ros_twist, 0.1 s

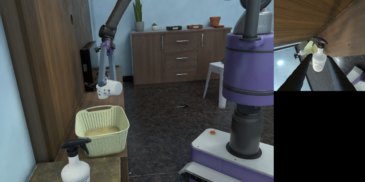R 607 494 188, -53 54 -65, 6 -74 -67, 85. Camera -296 1274 565, 63 -71 -33, -76 -65 -5

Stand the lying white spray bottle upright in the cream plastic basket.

twist: {linear: {x: -0.087, y: 0.104, z: 0.040}, angular: {x: 0.72, y: -0.53, z: 0.65}}
gripper: {position: 0.082}
